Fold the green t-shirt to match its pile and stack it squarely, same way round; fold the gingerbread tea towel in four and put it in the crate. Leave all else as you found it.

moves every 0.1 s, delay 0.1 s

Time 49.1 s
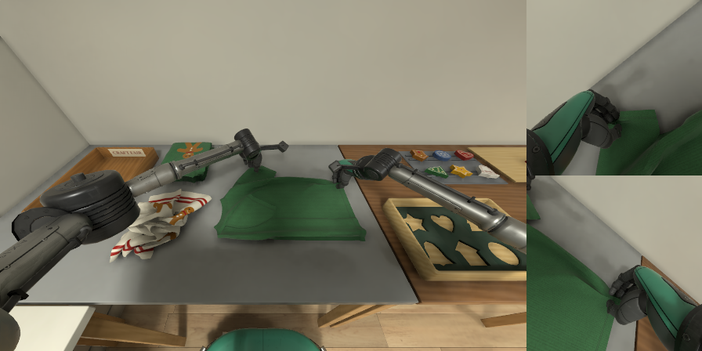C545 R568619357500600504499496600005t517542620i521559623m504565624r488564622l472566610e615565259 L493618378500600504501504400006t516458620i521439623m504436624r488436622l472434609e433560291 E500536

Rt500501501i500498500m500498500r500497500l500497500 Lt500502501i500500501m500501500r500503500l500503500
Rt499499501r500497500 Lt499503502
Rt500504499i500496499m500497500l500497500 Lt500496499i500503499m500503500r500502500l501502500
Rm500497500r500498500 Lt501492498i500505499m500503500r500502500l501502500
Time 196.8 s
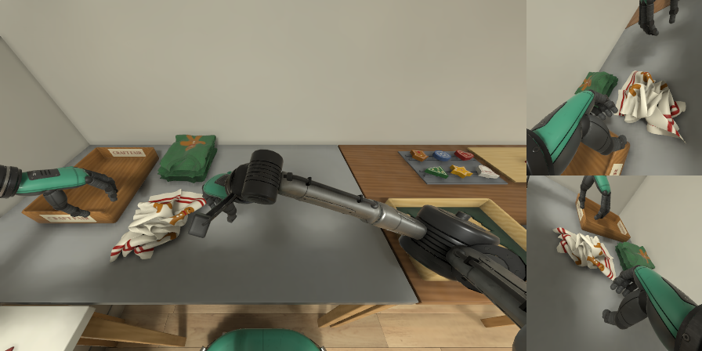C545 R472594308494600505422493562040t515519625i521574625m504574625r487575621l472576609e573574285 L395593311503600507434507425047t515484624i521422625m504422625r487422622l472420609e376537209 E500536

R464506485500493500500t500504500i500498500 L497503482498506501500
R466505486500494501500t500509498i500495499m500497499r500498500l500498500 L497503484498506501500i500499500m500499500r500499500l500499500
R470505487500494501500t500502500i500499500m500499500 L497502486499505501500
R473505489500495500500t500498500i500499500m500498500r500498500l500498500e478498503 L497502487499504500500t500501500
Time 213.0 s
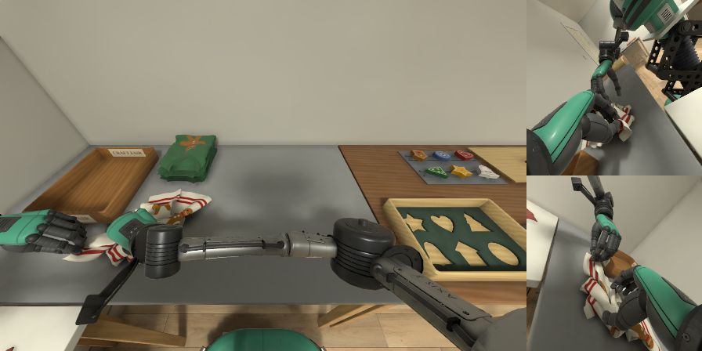C545 R422606294464591521421458544047t515516624i521577625m504578625r487578621l472580609e544581281 L390605289542591504410542491000t516454621i520443625m504444624r487448622l472446609e374538219 E500536

R490508498502500504500m500501500
R494508499
R497508500
R499509501
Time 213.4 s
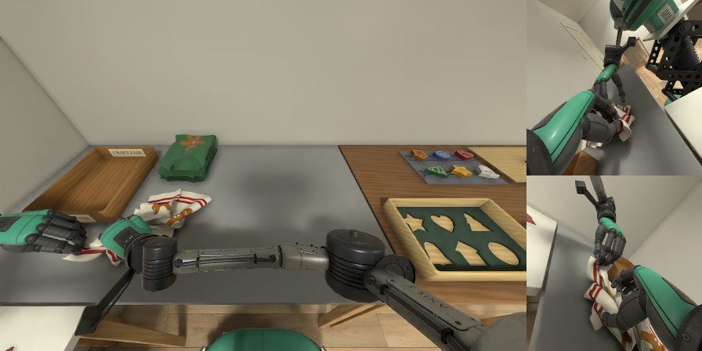C545 R418609293459588523423453543050t515514624i521579625m504579625r487580621l472582609e542584278 L390604289542591504410542491000t516454621i520443625m504444624r487448622l472446609e374538219 E500536

R499509500
R500509500
R500508500
R500508500
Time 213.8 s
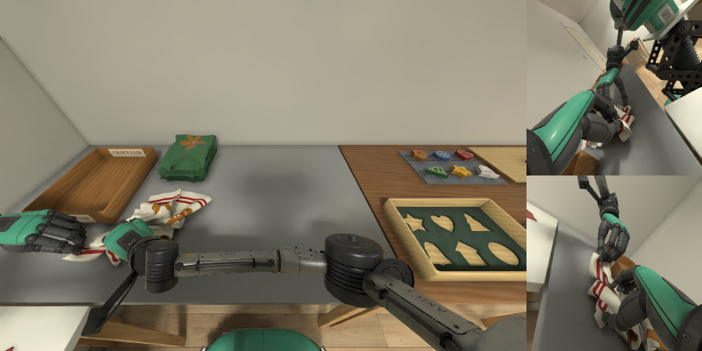C545 R417613293459588523423453543050t515514624i521579625m504579625r487580621l472582609e542585276 L390604289542591504410542491000t516454621i520443625m504444624r487448622l472446609e374538219 E500536

R499506500
R499505500
R500504500
Rt501498501
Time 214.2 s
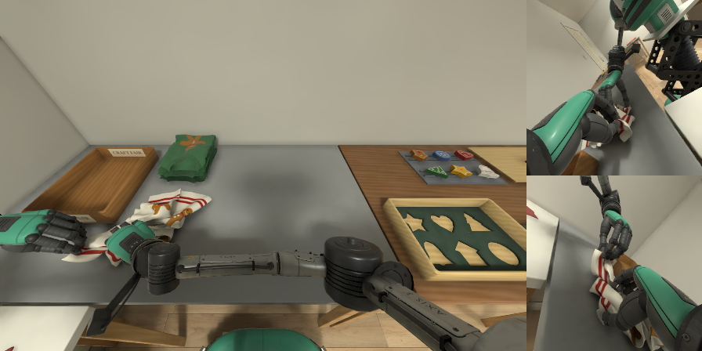C545 R417615293459588523423453543048t514516624i521579625m504579625r487580621l472582609e541586276 L390604289542591504410542491000t516454621i520443625m504444624r487448622l472446609e374538219 E500536

Rt501497501
R500503501t501496501
Rt501495501
Rt501494501
hold
R501504501t502493500
R502504501
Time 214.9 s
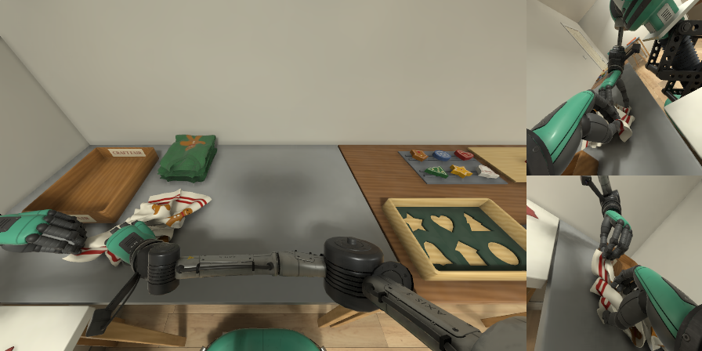C545 R417615293459588523423453543047t514517624i521579625m504579625r487580621l472582609e541585276 L390604289542591504410542491000t516454621i520443625m504444624r487448622l472446609e374538219 E500536

R505504501t502492500
R507503500t501491501
R509503500t500490501
R510503500t499489501e510500502
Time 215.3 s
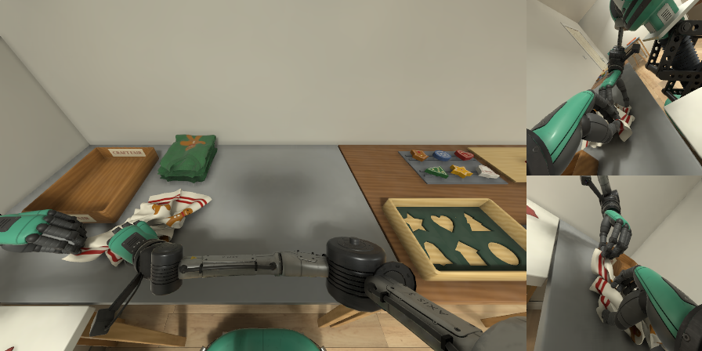C545 R419615293459588523423453543047t517517624i521579625m504579625r487580621l472582609e544586276 L390604289542591504410542491000t516454621i520443625m504444624r487448622l472446609e374538219 E500536

R512504501
R514504501t498489500
R516504501t498489500
R516504501t498488500
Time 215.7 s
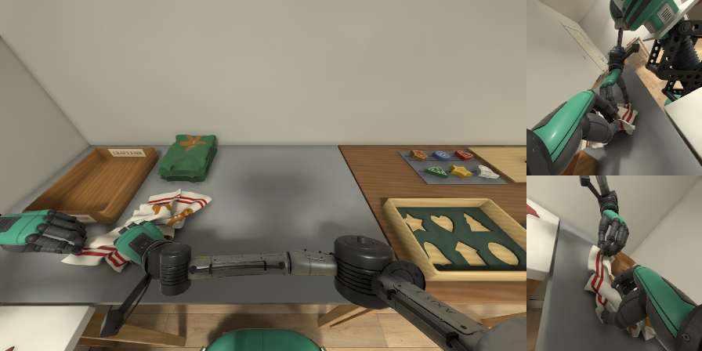C545 R424615293459588523423453543048t517517625i521579625m504579625r487580621l472582609e549586277 L390605289542591504410542491000t516454621i520443625m504444624r487448622l472446609e374538219 E500536

R517504501t497488500
R517504500
R518504501
R518505501t498488499
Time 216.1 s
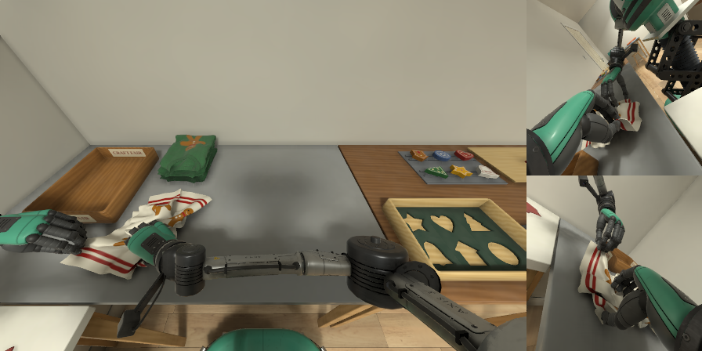C545 R430615293459588523423453543049t515515625i521579625m504579625r487580621l472582609e555587277 L390605289542591504410542491000t516454621i520443625m504444624r487448622l472446609e374538219 E500536

R518505501e518499501
R518504500
R518504501t499491500r500499500l501499500
R517505501t500504501i500496500m500498500r500494500l501494500
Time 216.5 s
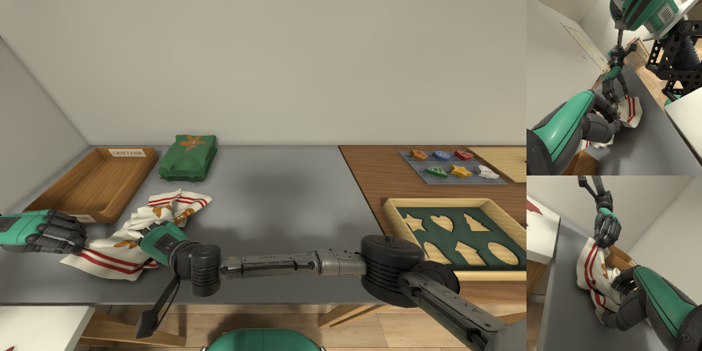C545 R437615293459588523423453543051t515514624i521579625m504579625r487580621l472582609e562586278 L390605289542591504410542491000t516454621i520443625m504444624r487448622l472446609e374538219 E500536

R516504500t501512499i500493499m500496499
R514503500t500513498i500491499m500495499r500494500l500495500
R512501501t499494500i500503500m500501500r500504500l500504500
R511499500t499489502i500507501m500504501l500506500
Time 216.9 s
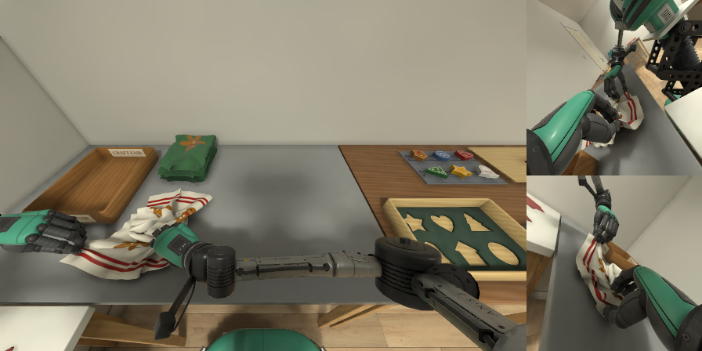C545 R443616293459588523423453543032t516526623i521571624m504575624r487574621l473576609e568587276 L390604289542591504410542491000t516454621i520443625m504444624r487448622l472446609e374538219 E500536

R510500500t499489502
R508501499t499492501r500502500
R506502500t499492500
R504502500t499491500
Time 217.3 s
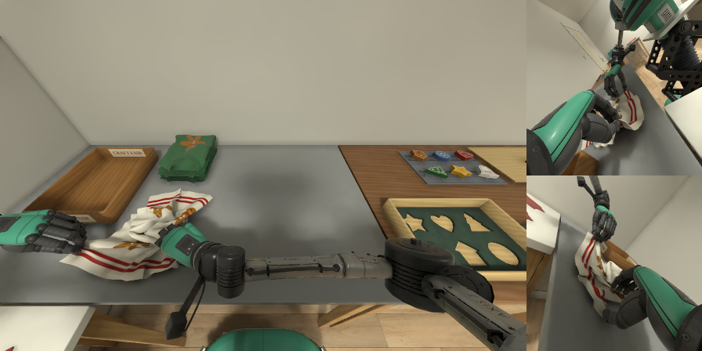C545 R447615293459588523423453543045t515519624i521579625m504579625r487580621l473582609e571586276 L390604289542591504410542491000t516454621i520443625m504444624r487448622l472446609e374538219 E500536

Rt499491501
Rt499491501
Rt500490501
hold
Rt500489500
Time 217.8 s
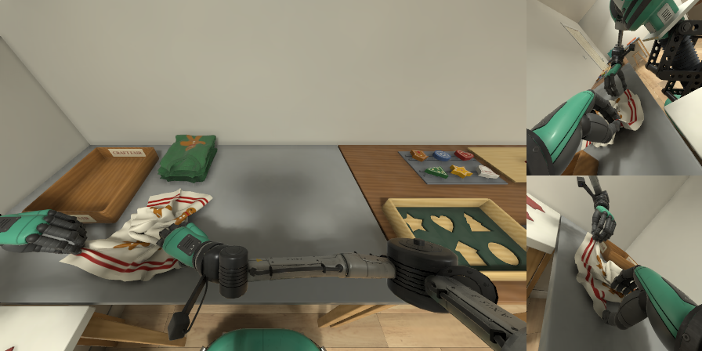C545 R447615293459588523423453543047t515517624i521579625m504579625r487580621l473582609e572586276 L390605289542591504410542491000t516454621i520443625m504444624r487448622l472446609e374538219 E500536

R500504500500498499500
R500504500499495497500t499489500 L501500500
R498504499498492495500t499489500 L502500500
R497504499498489494500t499488500i500501500m500501500r500501500l500501500e497475522 L502501500
R496505498497486493500t500488500 L502501500
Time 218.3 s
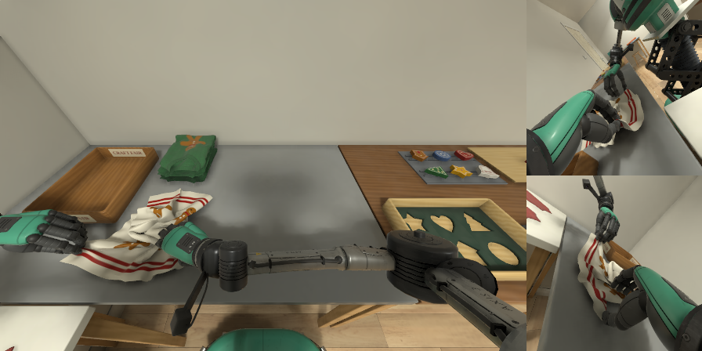C545 R447615292461590518418457537049t514515624i521579625m504579625r487580621l473582609e571580282 L391605289542591504410542491000t516454621i520443625m504444624r487448622l472446609e374538219 E500536

R496505498496484491500t501488500 L503501500
R496505498496485491500t501488500 L503501501
R497505498497486492500t501488500 L503501500
R497505497498488492500 L504501500
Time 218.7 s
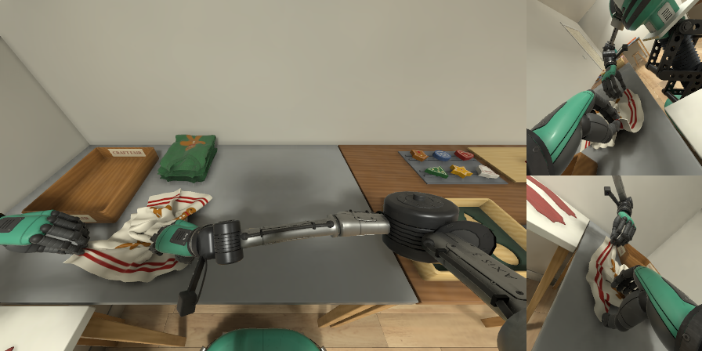C545 R445616291470595507407469520053t514512624i521580625m504580625r487581621l473583609e566564292 L392605289542591504410542491000t516454621i520443625m504444624r487448622l472446609e374538219 E500536

R497506497498489491500t502490500i500501500r500501500 L504501500
R497507497498490490500t502492500 L504501500
R497507497499490490500 L503502500
R497507496500491491500t502495501 L503501500
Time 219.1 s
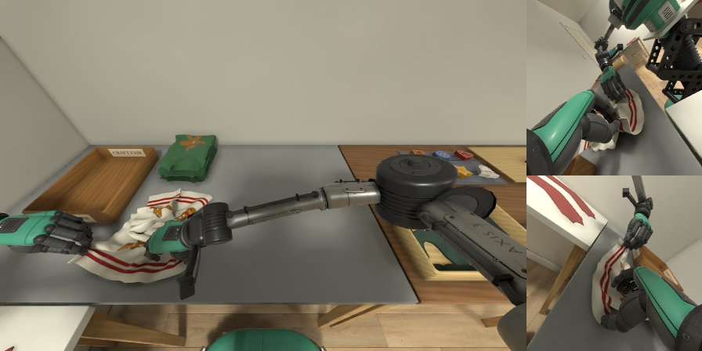C545 R444617290482598501402482506057t514509624i521581625m504580625r487581621l473583609e557550297 L394606289542591504410542491000t516454621i520443625m504444624r487448622l472446609e374538218 E500536

R498506497500491492500t502497501m500501500l500501500 L503501500
R499506497499493493500e485488501
R500506498499496495500t502499500e489493500
R500505499500498498500t502500500
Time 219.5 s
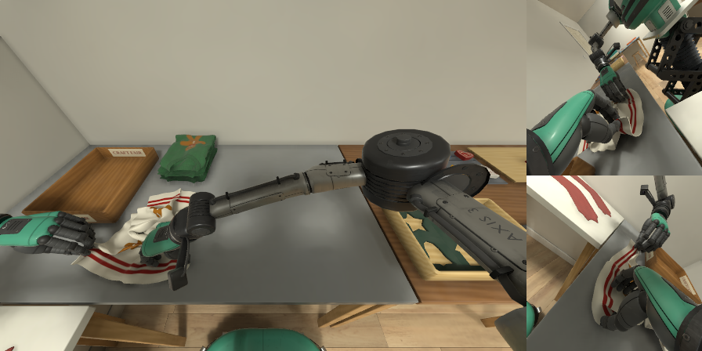C545 R444618289494600500400494495059t514507625i521581625m504581625r487581621l473584609e550544298 L394606289542591504410542491000t516454621i520443625m504444624r487448622l472446609e374538218 E500536

R501504499t503501500
Rt502502500
Rt502503500
Rt502501500i500499500m500498500r500499500l500499500
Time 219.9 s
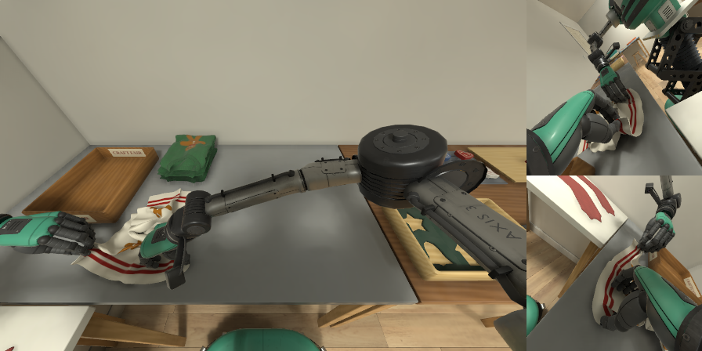C545 R444618289495600500400495493058t515508624i521581625m504581625r487581621l473584609e549543297 L394606289542591504410542491000t516454621i520443625m504444624r487448622l472446609e374538218 E500536

Rt501505500l500498500
hold
Rt501501500r500498500l500498500
Rt501507500i500496500m500498500r500493500l500494500
Rt501502500i500499500m500501500r500499500l500501500
Rt501504500i500499500m500499500r500499500l500499500
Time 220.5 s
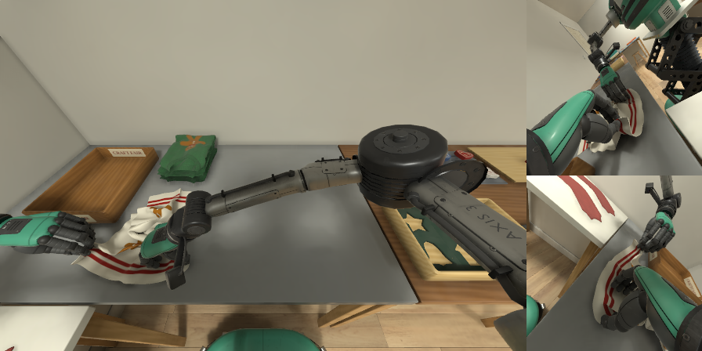C545 R444618289495600500400495494053t514510624i521578625m504578625r487577622l473578610e550543297 L394606289542591504410542491000t516454621i520443625m504444624r487448622l472446609e374538218 E500536

Rt501510499i500496499m500497499r500496500l500496500
R500504500t501505500i500499500m500498500r500501500l500500499
Rt501507500i500496500m500498500r500497500l500497500
R500503500t500501501i500502501m500501501r500503500l500503500
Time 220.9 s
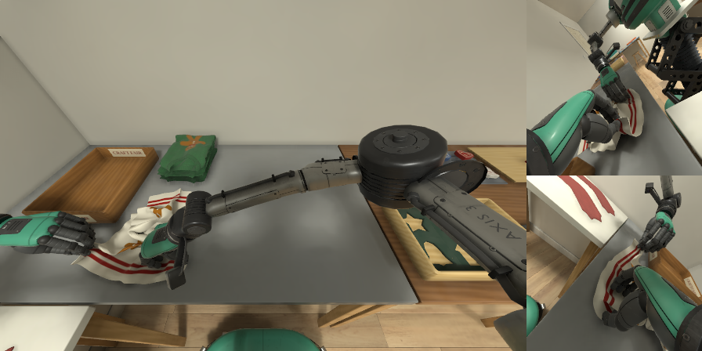C545 R444618289495600500400495494045t515516624i521575625m504576625r487575622l472577609e550544298 L394606289542591504410542491000t516454621i520443625m504444624r487448622l472446609e374538218 E500536

Ri500500501m500500501r500499500l500499500
Rt500506500i500498500m500498500r500495500l500495500
Rt500502500r500498500l500499500
Rt500504499i500496499r500497500l500497500
Rt501509499i500494499m500497499r500496500l500496500
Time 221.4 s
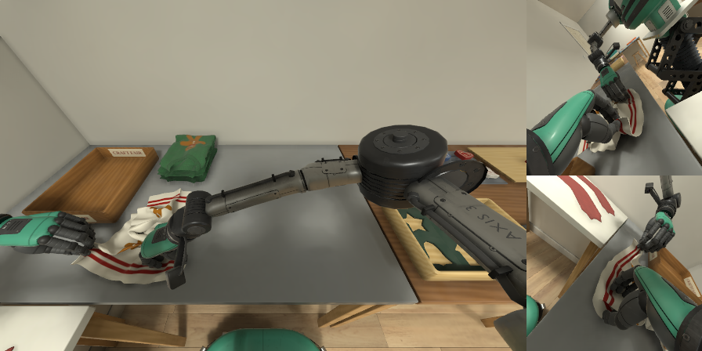C545 R444618289495600500400495494041t515518624i521573625m504575625r487573622l472575609e550544298 L394606289542591504410542491000t516454621i520443625m504444624r487448622l472446609e374538218 E500536

Rt501517497i500491498m500495499
Rt502519496i500490498m500494499r500497500l500496500
Rt501514497i500492499m500494499r500496500l500496500
Rt500504500i500496500r500495500l500495500
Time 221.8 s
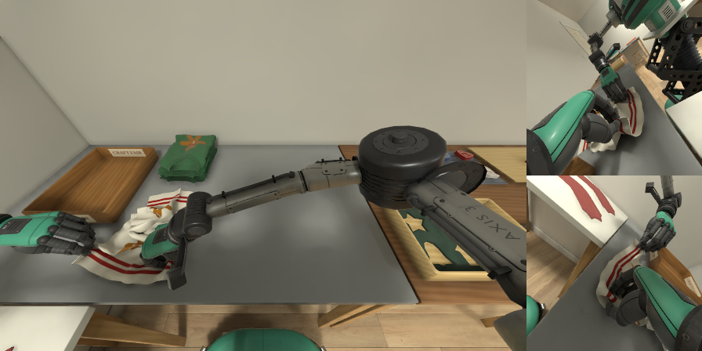C545 R444619289495600500400495494014t516537620i521562623m504569624r487568622l472569609e550544297 L394606289542591504410542491000t516454621i520443625m504444624r487448622l472446609e374538218 E500536

Rt499497502i500500501m500498500r500495500l500495500
Rl500497500 L501500500
Rt499493502i500504501m500501501r500501500l500502500
R500501500t499489502i500507501m500502501r500506500l500506500
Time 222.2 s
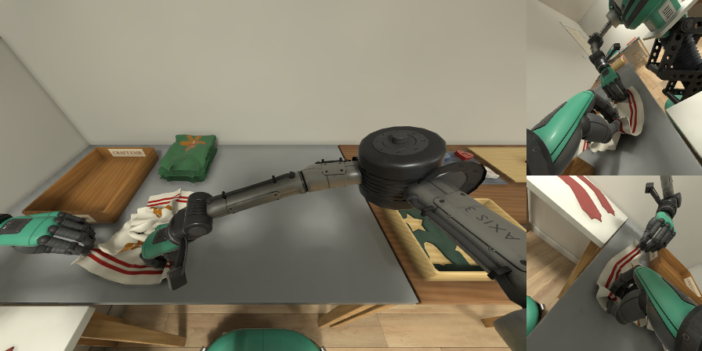C545 R444619289494600500400494494015t516535622i521563624m504567624r487564622l472566609e550544297 L395606289542591504410542491000t516454621i520443625m504444624r487448622l472446609e374538218 E500536

Rt499488503i500507501m500503501r500507500l500507500
Rt500489503
Rt500490502
Ri500499500m500498500r500499500l501499500
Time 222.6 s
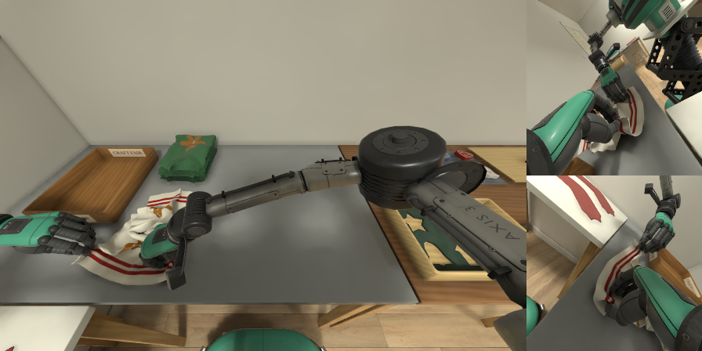C545 R443619289494600500400494494027t515528624i521569625m504570625r487570622l472572609e550544298 L395606289542591504410542491000t516454621i520443625m504444624r487448622l472446609e374538218 E500536

Rm500498500r500498500
Rt500497501i500498500r500498500l500498500
Rt500501500r500494500l500494500
Rt501509498i500495499m500498499
Rt502516496i500491498m500496499
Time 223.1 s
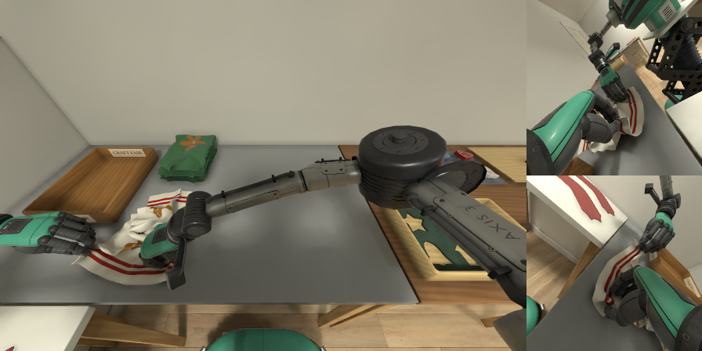C545 R444619289495600500400495494025t515528624i521567625m504568625r487566622l472568609e550544298 L395606289542591504410542491000t516454621i520443625m504444624r487448622l472446609e374538218 E500536

Rt502517495i500491497m500495498r500498500l500498500
Ri500494498m500495499r500498500l500498500
Rt500506498i500496499r500497500l500497500
Rt500504499m500497500
